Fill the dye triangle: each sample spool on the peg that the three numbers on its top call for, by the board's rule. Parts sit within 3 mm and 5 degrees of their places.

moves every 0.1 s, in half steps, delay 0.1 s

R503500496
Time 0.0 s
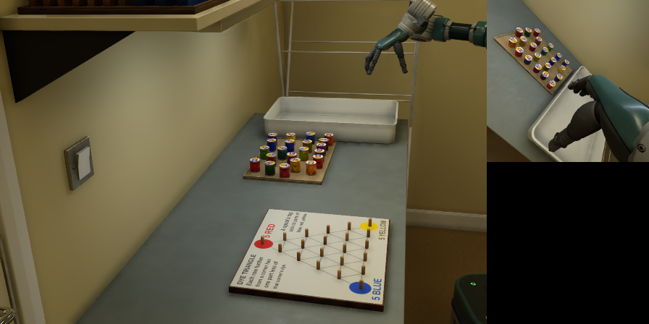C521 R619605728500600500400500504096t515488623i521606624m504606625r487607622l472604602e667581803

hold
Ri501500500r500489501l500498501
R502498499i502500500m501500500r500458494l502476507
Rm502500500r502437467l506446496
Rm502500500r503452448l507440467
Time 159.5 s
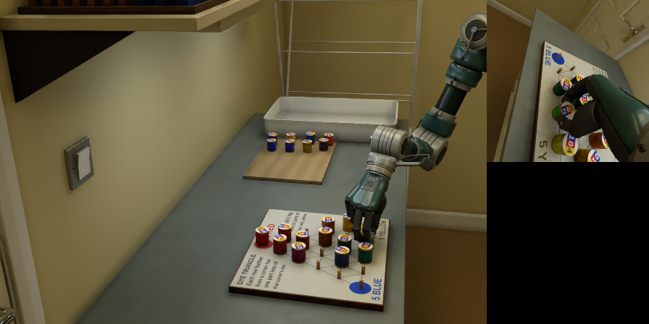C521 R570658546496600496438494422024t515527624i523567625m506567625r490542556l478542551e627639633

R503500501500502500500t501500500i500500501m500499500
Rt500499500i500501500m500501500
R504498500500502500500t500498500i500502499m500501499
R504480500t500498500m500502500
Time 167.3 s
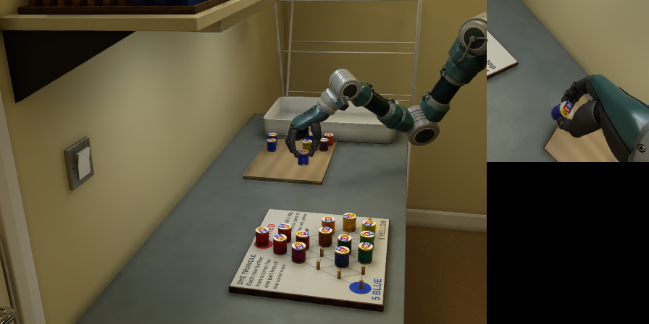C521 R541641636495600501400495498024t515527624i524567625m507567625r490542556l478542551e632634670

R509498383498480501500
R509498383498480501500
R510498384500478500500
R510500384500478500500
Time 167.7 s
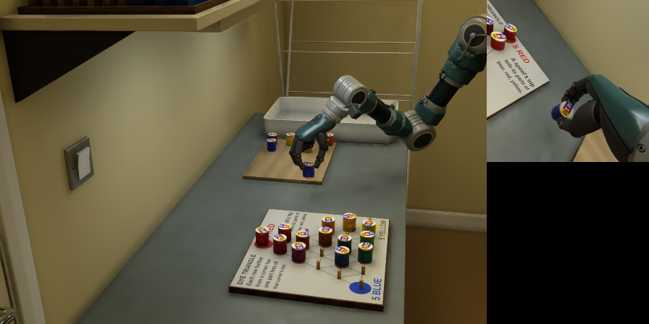C521 R543641613495600500401495484024t515527624i524567625m507567625r490542556l478542551e626635661

R507498384500478500500
R507498384498478501500
R507498384498478501500
R510500384498480501500
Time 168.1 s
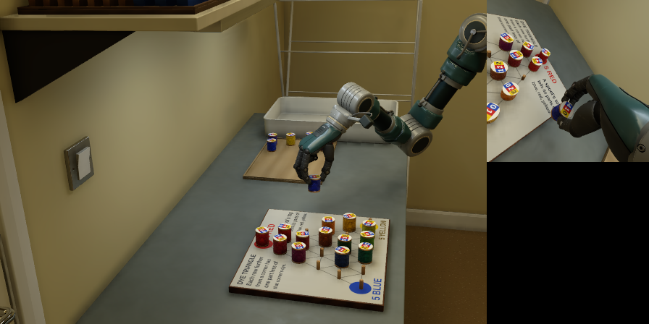C521 R544641589495600499405495469024t515527624i524567625m507567625r490542556l478542551e620635649

R510498384500480500500
R510498384500478500500
R509498383498478501500
R509498383498478501500
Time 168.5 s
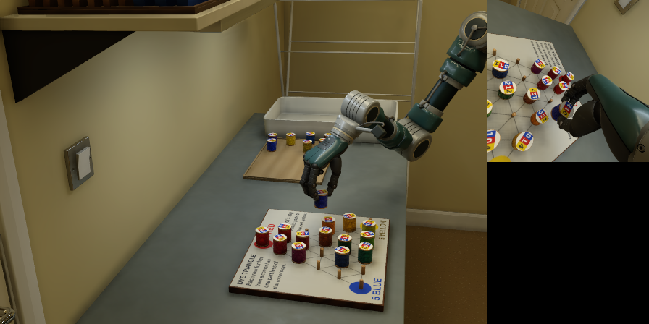C521 R546641566495600499410495456024t515527624i524567625m507567625r490542556l478542551e615633635

R510498384498478501500
R510496384498478501500
R510498384498480501500
R508498385500480500500e476458431
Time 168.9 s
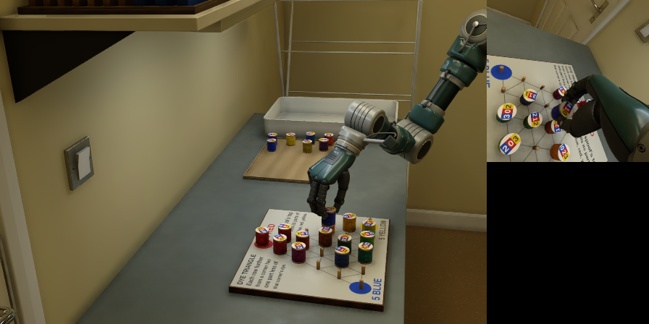C521 R547641543495600497418495443024t515527624i524567625m507567625r490542556l478542551e612628620

R508500394500478500500e470452446
R507500409498480501500e465452459
R506502434498484501500e471460474
R503504458498488501500
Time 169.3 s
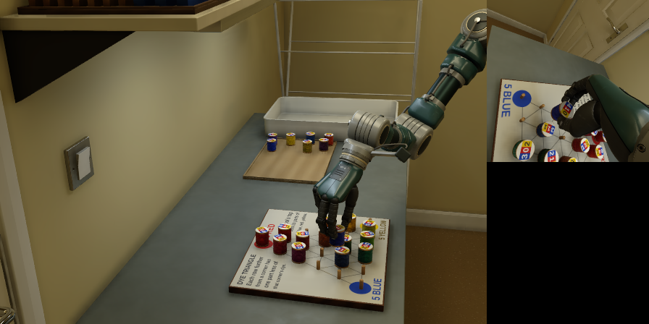C521 R548641521496600497427495431024t515527624i524567625m507567625r490542556l478542551e607620608

R502502481
hold
R504498500
hold
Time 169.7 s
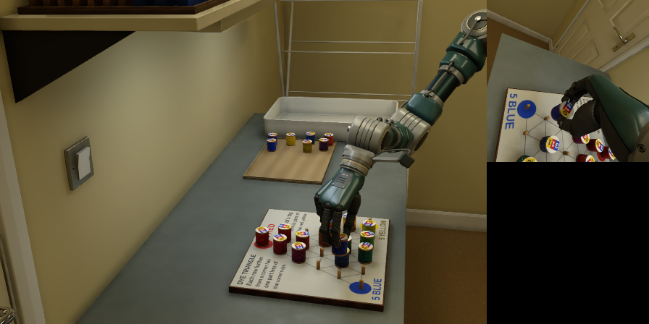C521 R548642515496600496431495428024t515527624i524567625m507567625r490542556l478542551e605616606

hold
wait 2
R504498503
hold
hold
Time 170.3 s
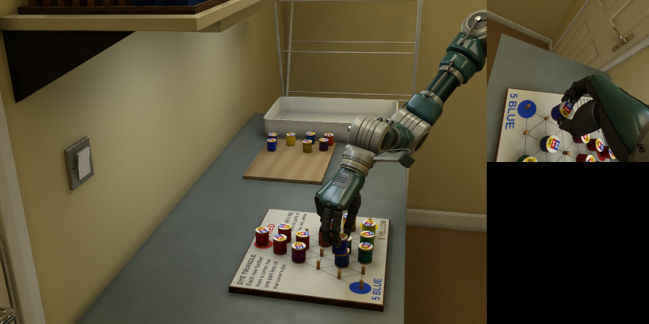C521 R549642515496600496431494428024t515527624i524567625m507567625r490542556l478542551e605617606

hold
R502520499
R503538496
R504548498e499504507
R504542498e490498512
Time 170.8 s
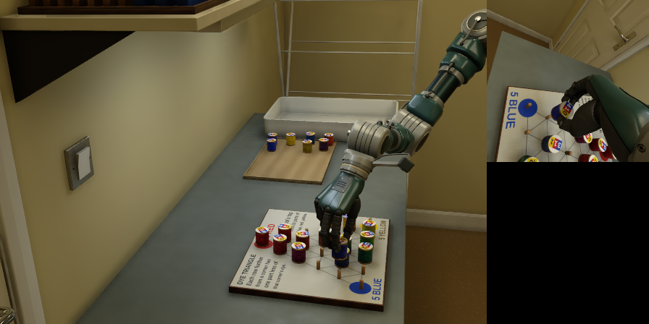C521 R549646515496600496431495428024t515527624i524567625m507567625r490542556l478542551e605617606

R501538502e492498511
R503532501
R503526501
R504526500
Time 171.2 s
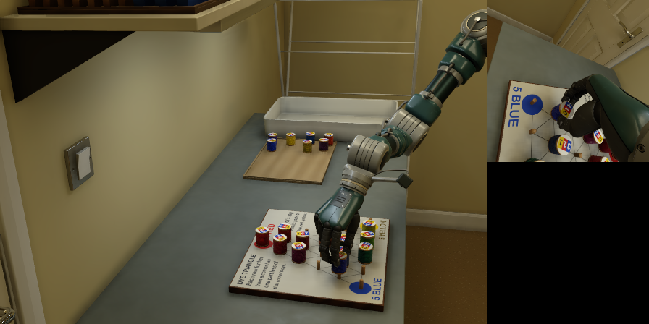C521 R548653515496600496431494428024t515527624i524567625m507566625r490542556l478542551e605618608

R504520500
R504512500
R503504501
hold
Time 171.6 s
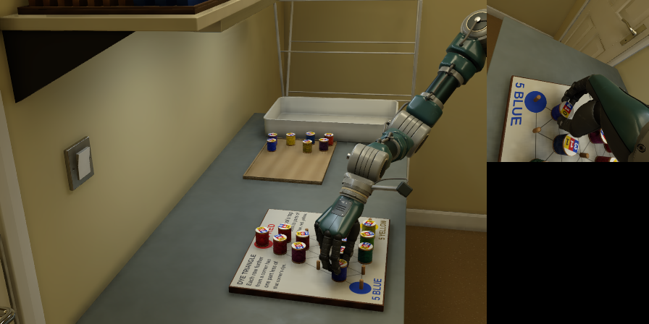C521 R549658515496600496431495428024t515527624i524567625m507566625r490542556l478542551e606619608

hold
Rt500507498i500497499m500497499r500501500
Rt500499500i500499500m500499500r500500499
R503500501500502500500i500501500m500501500r500499500
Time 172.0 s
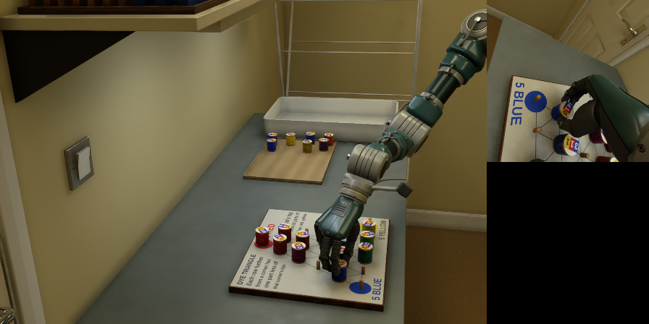C521 R549658515496600496431494428025t515527624i524568625m507567625r490542556l478542551e606619608

R503496501t500499500i500502500m500502500r500499500
R504480500500502500500t500498500i500502500m500502500
R502460504500502500500t500497500i500503500m500503500r500501500
R499438525500508500500t500495500i500504500m500505500r500499502l500498502
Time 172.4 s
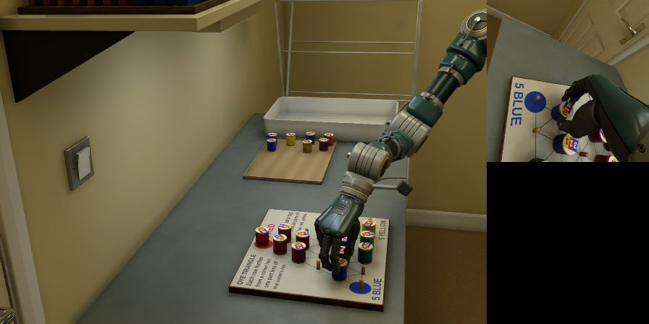C521 R549656515496600496430495429030t515525624i524570625m507569625r490541556l478542551e606619608

R496428554500514500500r500499506l501498503
R493430582500516500500r500499505l500498506
R489436600500516500500
R489446609500518500500r500500502l500500504
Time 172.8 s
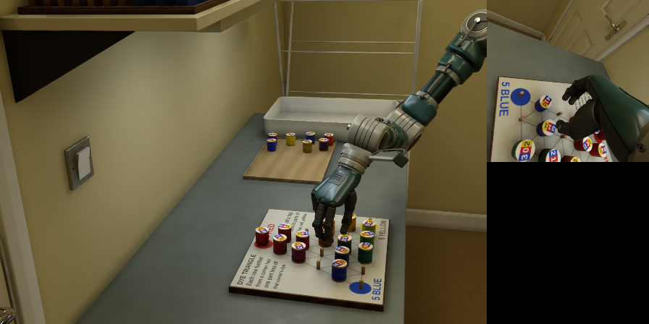C521 R547643527496600496424494435038t515520624i524573625m507574625r490540562l478539556e603619615

R488448612500518500500r500500502
R489452614502518499500r500500502
R489452614502518499500r500500502
R490456616502518499500r500500502
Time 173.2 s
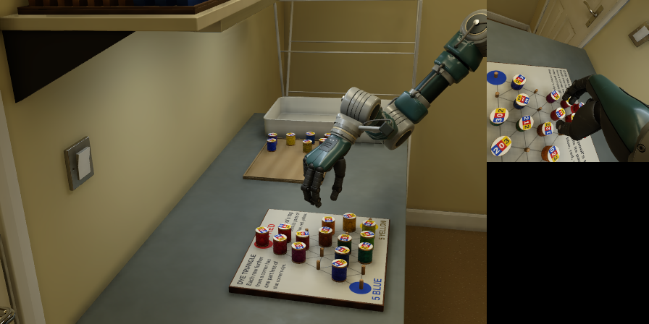C521 R544633549495600497417494445038t515520624i524573625m507574625r490540564l478539559e601621630

R488458616502516499500r500500502
R488462616502516499500
R486464617500518500500
R489468618500518500500
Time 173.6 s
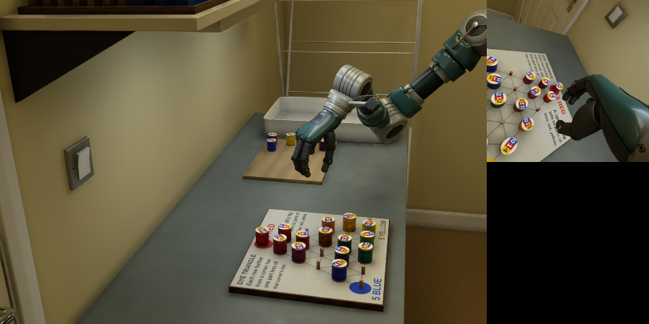C521 R541625573495600498411494455038t515520624i524573625m507574625r490540566l478540559e600620645

R487470619500518500500
R487474619502516499500
R487480619502518499500
R488486621502518499500
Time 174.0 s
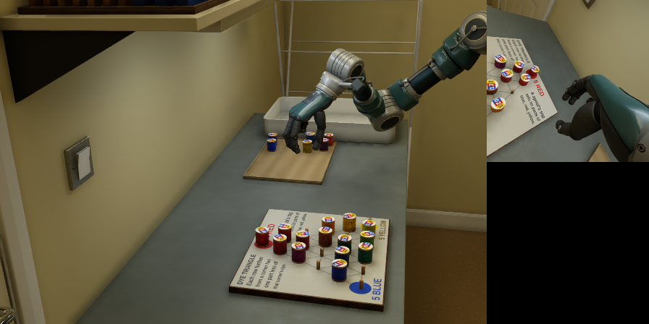C521 R538620596495600498406495466038t515520624i524573625m507574625r490540566l478540559e602618661

R488490621500518500500
R488494621500516500500
R488500621500516500500
R488506621503518501500
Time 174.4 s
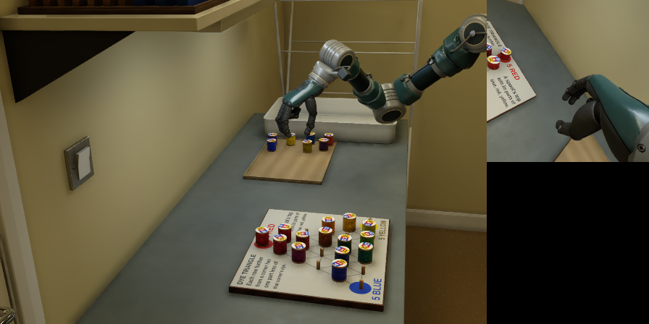C521 R535618621495600498403495477038t515520624i524573625m507574625r490540566l478540559e608617675

R488510621503518501500
R488516621502518499500
R488520621500518500500
R489526618500518500500
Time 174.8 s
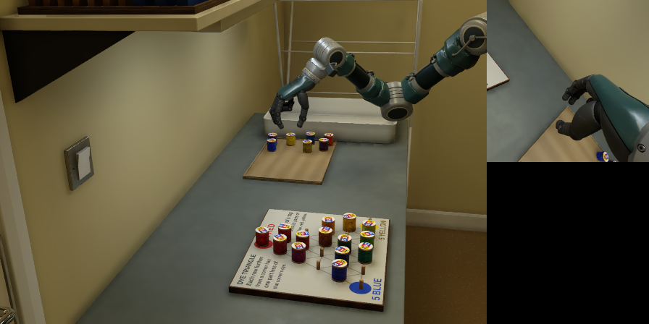C521 R531621645495600499401495490038t515520624i524573625m507574625r490540566l478540559e616618683

R488530616503518501500
R488534616503518501500
R490536616502518499500
R489540614500516500500
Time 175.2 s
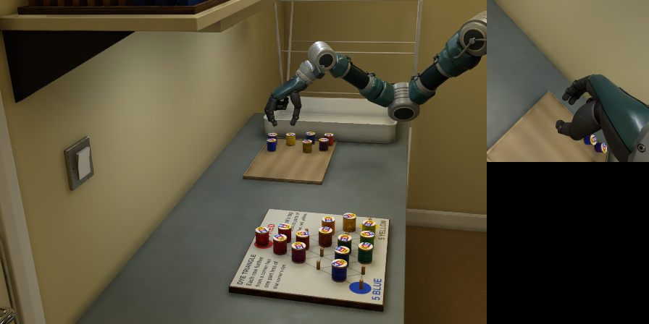C521 R528627669495600500400495502038t515520624i524573625m507574625r490540566l478540559e624620687

R488540612501516502500
R488544612501518502500
R490544611501518502500e507492514
R490548611502518499500
